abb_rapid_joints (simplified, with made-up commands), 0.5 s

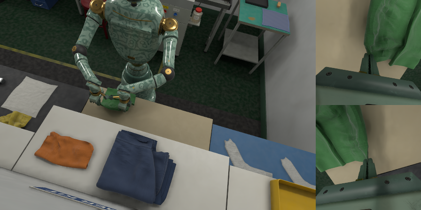R joints 64 15 -63 72 84 -108 -8, 569 -96 72, 15 1 -99, 99 0 15, 3. L joints 78 19 -88 74 94 -92 -5, 560 93 70, 14 0 -99, -99 1 -14, 3. Torso joints 344. Base. Camera 1037 349 1198, -46 -3 -89, -26 96 10
T_ROB_R: MoveAbsJ [64.2,15.0,-63.2,72.3,83.6,-108.1,-7.7], v10, fine, tool0;
T_ROB_R: g_MoveTo 2.5;
T_ROB_L: MoveAbsJ [77.6,18.7,-87.5,74.4,94.2,-92.2,-5.2], v10, fine, tool0;
T_ROB_L: g_MoveTo 2.7;
Set_torso [344.3];
Set_base [0.0,0.0,0.0];

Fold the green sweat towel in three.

T_ROB_R: MoveAbsJ [60.6,23.0,-65.7,95.2,77.8,-110.8,6.3], v200, fine, tool0;
T_ROB_R: g_MoveTo 1.6;
T_ROB_L: MoveAbsJ [78.4,26.9,-90.3,95.8,84.2,-92.9,10.1], v200, fine, tool0;
T_ROB_L: g_MoveTo 0.7;
Set_base [-0.1,0.0,0.0];
